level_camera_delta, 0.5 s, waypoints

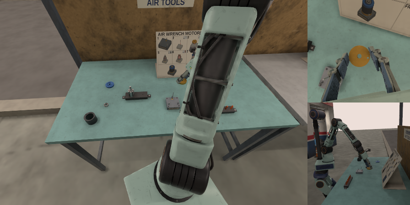R 179 521 610, -27 90 35, 78 -1 63, 57. Camera 624, 0 78 63, 100 0 0

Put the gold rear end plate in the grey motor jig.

R471474443500425501488
